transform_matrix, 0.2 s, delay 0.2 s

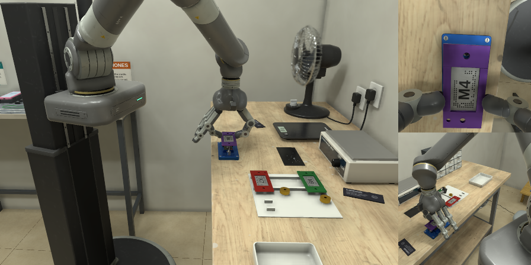R 457 176 54, -1 -1 -100, -95 -32 1, 41, tips 0 -34 158, 30 110 169, 0 30 160, -30 106 171. Camera 705 -758 459, -33 87 -38, 94 35 -1
matrix: 0.322 -0.947 -0.012 0.457 -0.947 -0.322 -0.007 0.176 0.003 0.014 -1.000 0.054; gripper: 0.041; thumb: 0.000 -0.034 0.158; index: 0.030 0.110 0.169; middle: 0.000 0.030 0.160; ring: -0.030 0.106 0.171

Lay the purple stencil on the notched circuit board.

matrix: 0.318 -0.948 -0.014 0.457 -0.948 -0.318 -0.004 0.175 0.000 0.014 -1.000 0.052; gripper: 0.026; thumb: 0.000 -0.032 0.157; index: 0.030 0.114 0.166; middle: 0.000 0.026 0.159
